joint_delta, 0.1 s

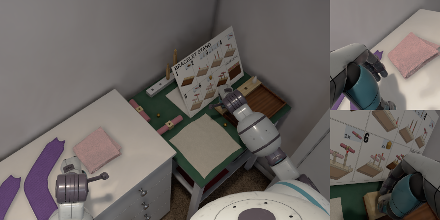R joints 21 33 2 102 6 -76 34, 664 -521 63, 5 -13 -99, 85 -51 10, 12, tips 22 41 153, 29 74 154, 6 75 154. L joints 32 29 -8 134 26 -109 27, 561 241 265, -1 0 -100, -100 0 1, 60, tips 21 -18 153, 30 -98 154, 6 -98 154. Torso joints 539. Base. Camera 42 192 1364, 47 -28 -83, -51 -86 0

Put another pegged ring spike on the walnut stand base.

R498498499496497506501488t500509497i500496499m500496498 L500500500500500500500501t500500500i500500500m500500500 B500500500
